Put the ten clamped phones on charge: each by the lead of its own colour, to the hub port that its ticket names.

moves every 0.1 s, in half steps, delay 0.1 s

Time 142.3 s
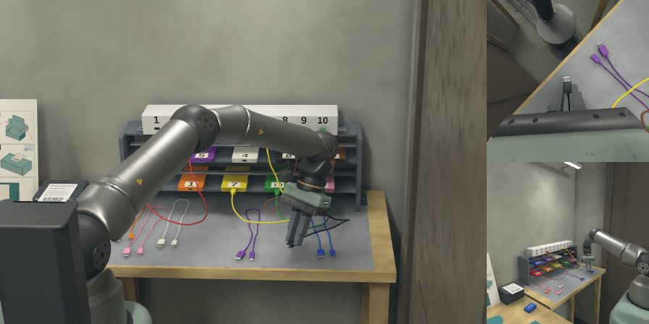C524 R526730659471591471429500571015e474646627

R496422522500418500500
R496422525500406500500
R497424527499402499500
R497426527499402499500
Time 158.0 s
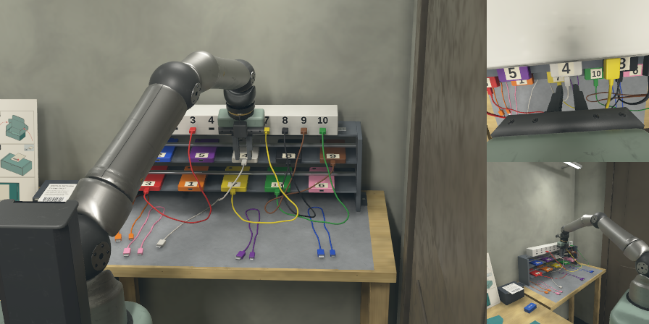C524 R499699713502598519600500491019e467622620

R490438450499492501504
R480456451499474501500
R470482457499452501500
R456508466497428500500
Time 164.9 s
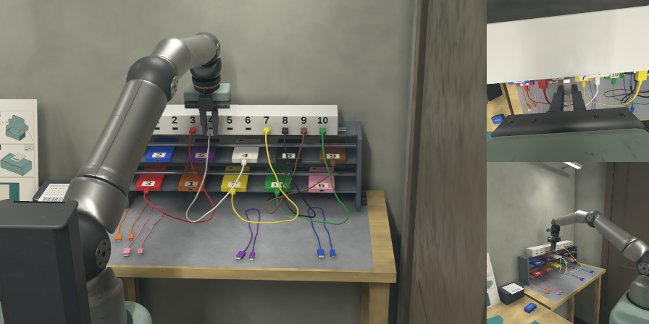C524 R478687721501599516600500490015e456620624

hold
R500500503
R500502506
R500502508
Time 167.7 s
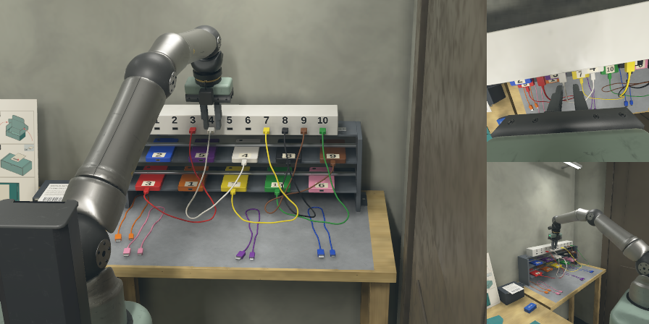C524 R481682718504599516598500478020e456617623

R559526410500576500500
R563534406500582500500
R567536410499586501500
R571538415499588501500
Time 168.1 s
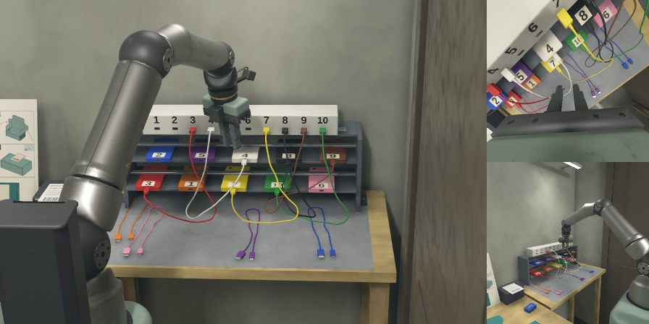C524 R494688698512599511569500428020e456604612

R575540422500592500500
R579540429500596500500
R580542434500598500500
R583544434500600500500
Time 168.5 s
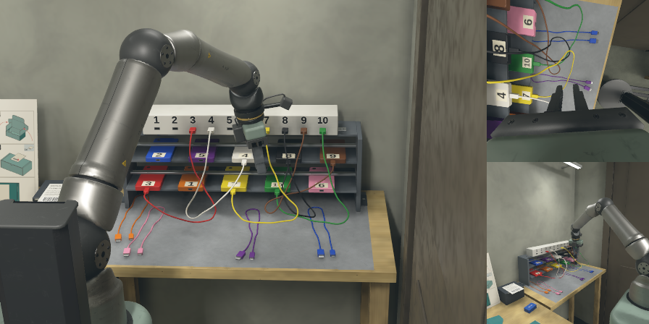C524 R511697681515599501504500400020e456602610

R583542437500600500500
R585542445499598499500
R584542459499598499500
R584544471500598500500
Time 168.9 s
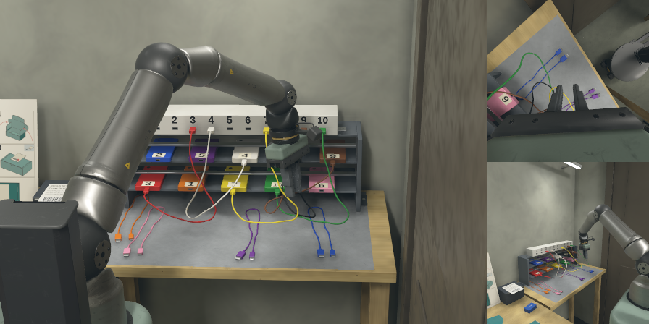C524 R530706668512599489434500425020e462611615

R583546476500596500500
R576550480500588500500
R557560486500566500500
R536570492501544499500
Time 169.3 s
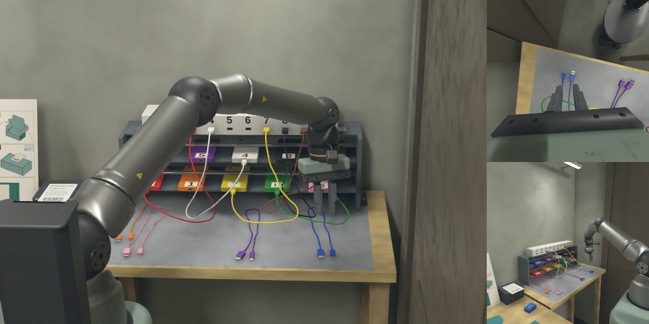C524 R547717663502599484401500485020e476629620

R519572497501522499500
R506566500
R500548500
R500526500
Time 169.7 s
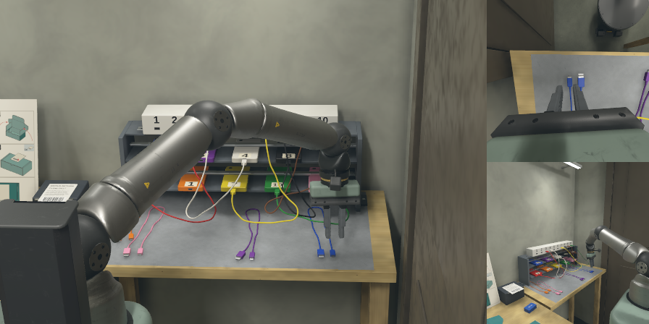C524 R551732662500599484400500499020e482642621

R500510500
hold
hold
hold
R497512500500504500497
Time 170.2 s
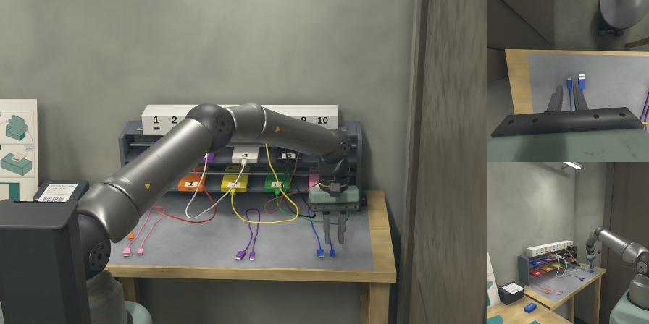C524 R551734662500599484400500499020e482644621

R496524498500508500500
R497526500
R497520500
R500516500
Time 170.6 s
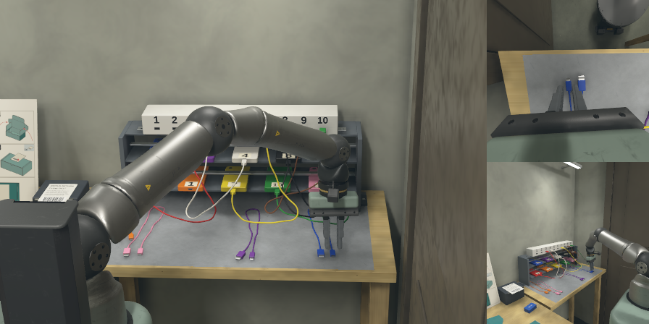C524 R550738662500599484400500502017e483646622

R500514500
R500510500
R500504500500500500483
hold
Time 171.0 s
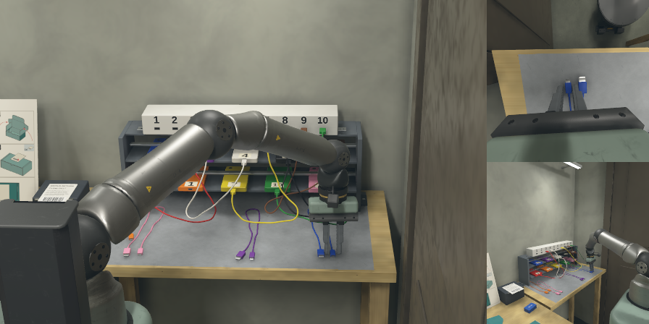C524 R550741662500599484400500502017e483648622

R500500500
hold
R500498500
R500490500
R500478497
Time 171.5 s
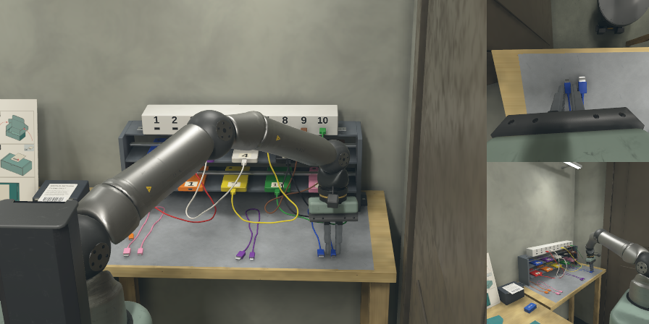C524 R550741662500599484400500502011e483648622

R498460489
R494442478500498500500
R480432475500488500500
R463430482500472500500e464412487
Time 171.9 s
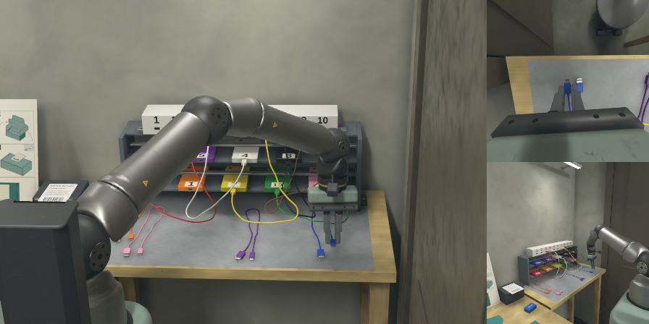C524 R549731659500599485400500500011e481640621

R439430504499452501500
R422432524499436501500
R412434536499428499500
R406434539500426500500
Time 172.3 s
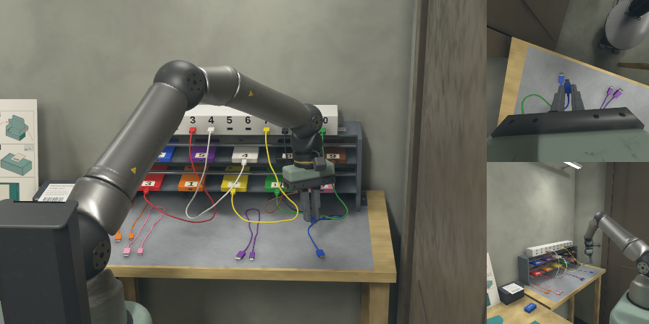C524 R535716661506599486408500461011e470620618

R404438540499424501500
R403448541499420501500
R400460544500418500500
R396470545500414500500
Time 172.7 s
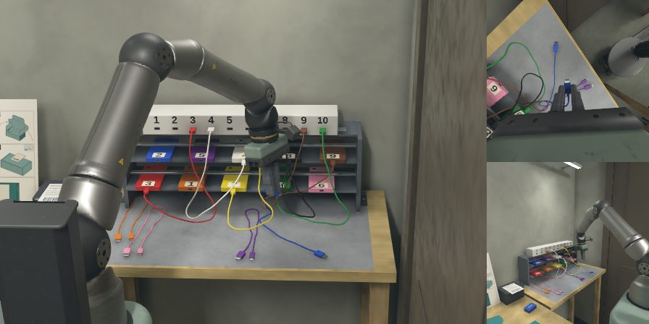C524 R513703670513599492446500416011e455605613

R393476545500412500500
R391480547499412501500
R391480547499412501500
R391482547500410500500
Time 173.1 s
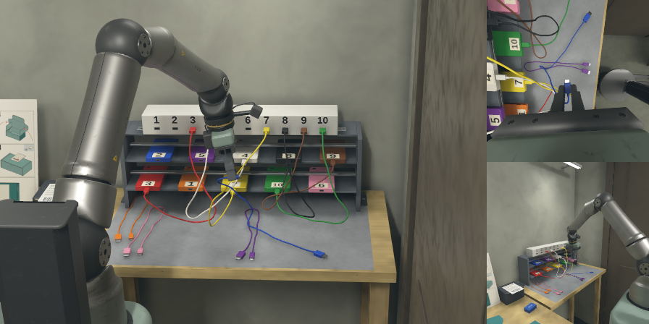C524 R489698680516599501511500401011e446597608

R390482548501410501500
R391484547501412501500e495492491
R391484547500412500500e500498497
R391484547500412500500
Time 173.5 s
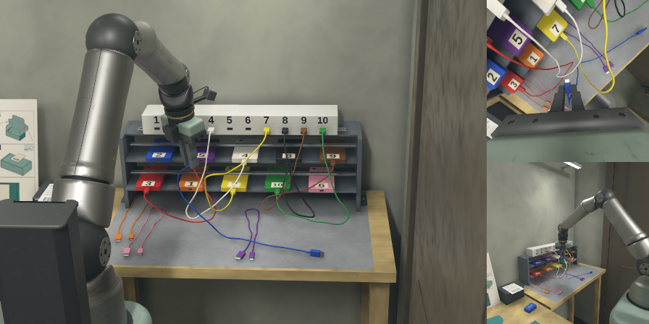C524 R465694691511599512572500431011e443594605

R398492548500418500500
R415504549501428501500
R445528552500450503500
R473546557500472500500
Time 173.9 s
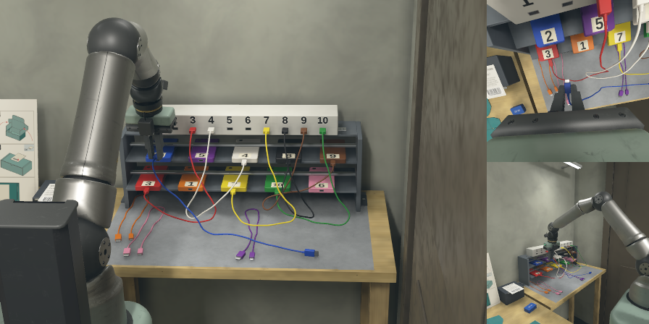C524 R444693701503599516598500482011e442597609

R490550555500488500500
R499544550
R506530543
R505518536
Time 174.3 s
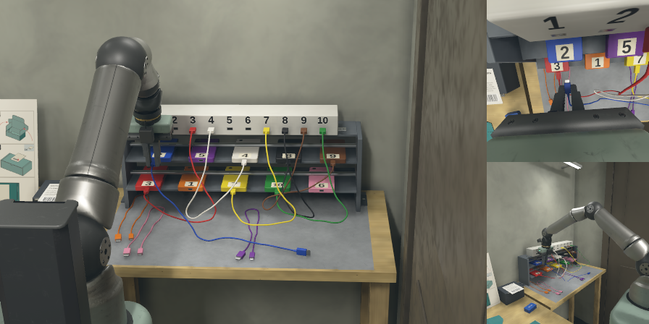C524 R442704713501599515600500491011e443608620

R503508524
R502506514
R501502507
hold
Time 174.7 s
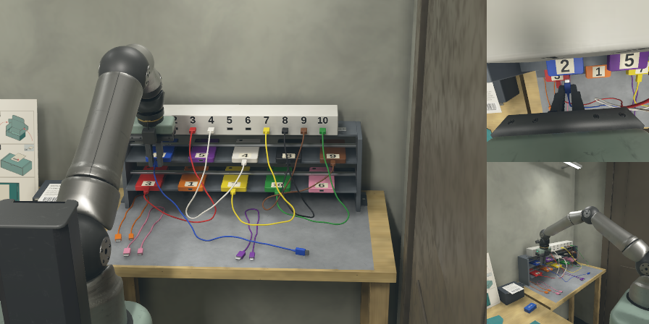C524 R443706718501599516600500490011e443614624

hold
hold
hold
hold
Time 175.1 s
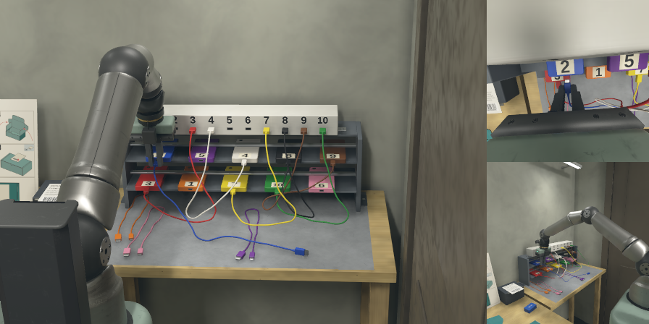C524 R443706718501599516600500490011e443615624

hold
hold
hold
hold
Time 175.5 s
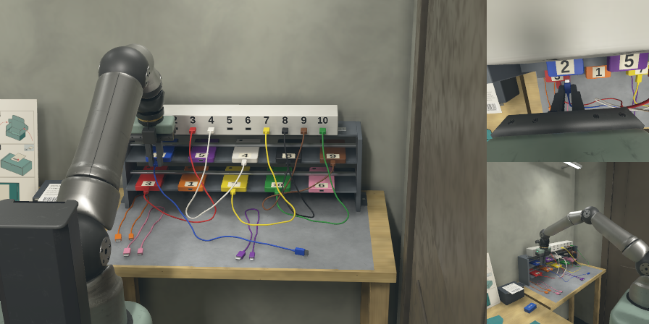C524 R443706718501599516600500490011e443615624

R500500503501500499500
R501502507
R500502508
R501500510
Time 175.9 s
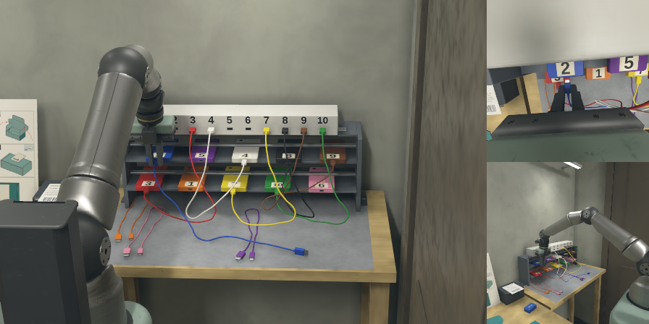C524 R443706719502599516600500490011e443615625

R501500510
R501500513
R502500517
R503500521
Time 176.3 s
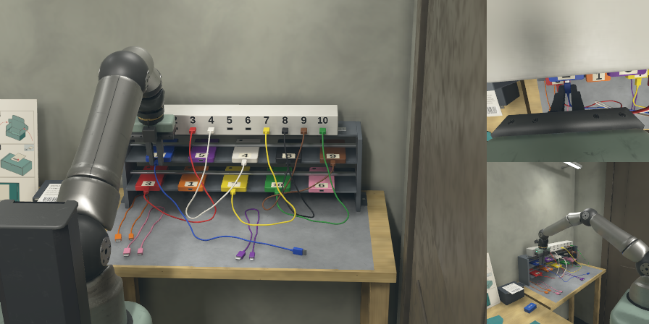C524 R443706720502599515600500490011e443617626

R503500524
R503500521
R503500521506500500500
R502500520
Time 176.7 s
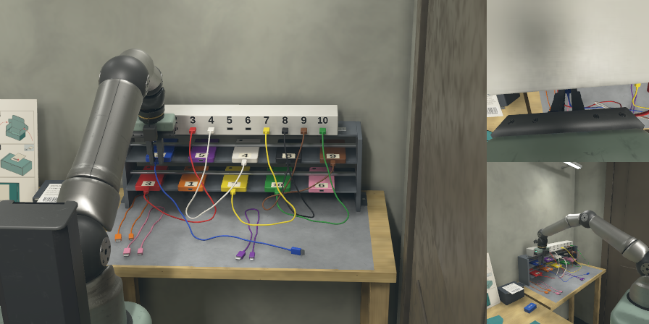C524 R443706722502599514600500491011e442620628

R501500513
R501500507
R501500504
hold
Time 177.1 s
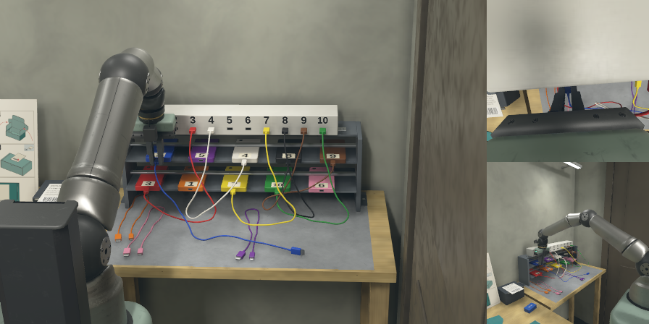C524 R443706722501599515600500491011e443619627

hold
R501500501
R500500500503500500510
R500500500501500499508
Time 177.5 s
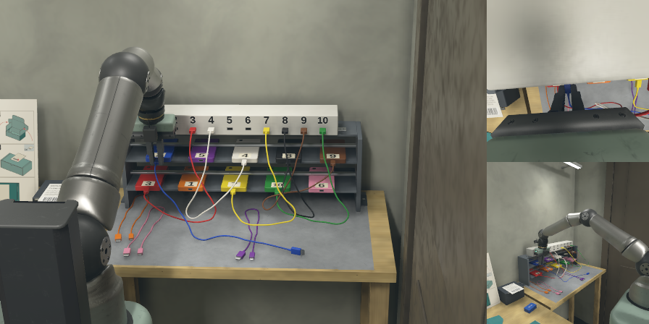C524 R443706722501599516600500491014e443618627

R500500500500500500500
R499492496
R501480489
R498462477
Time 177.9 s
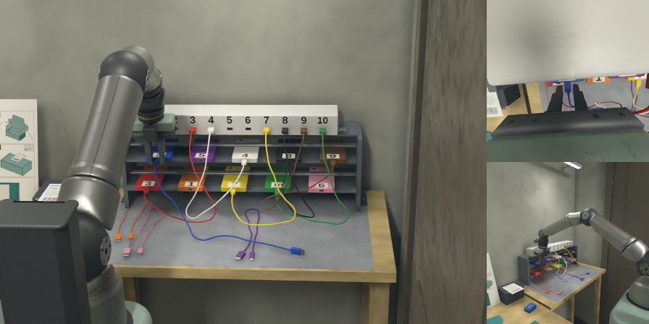C524 R443705721501599516600500491019e443617626

R498448467
R498438456500502500500
R504438448501508499497
R523458442504526499500
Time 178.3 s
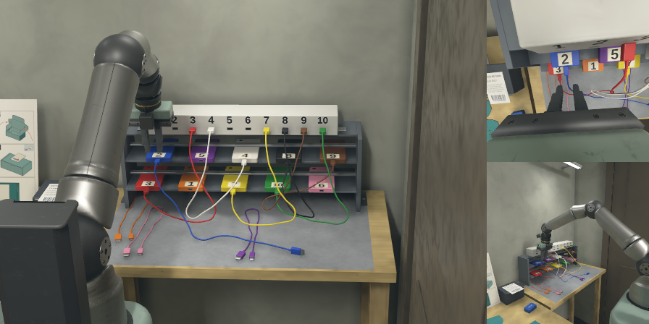C524 R443693713502599517599500489019e442607619

R549484440509548498500
R574510442512570495500
R588528442515584492500
R595536441513586491500
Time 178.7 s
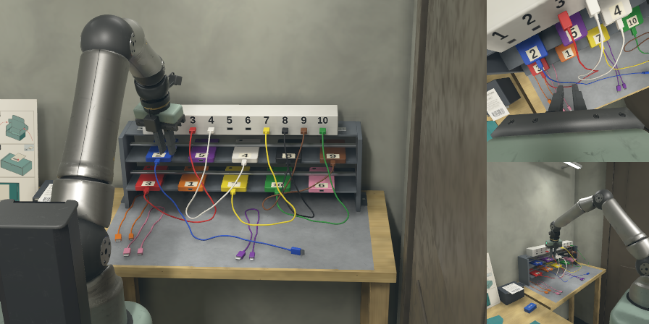C524 R455691700513597522586500449016e440595607

R598536442512584489500
R598536442509578486500
R598538442506572486500
R598538442504570486500
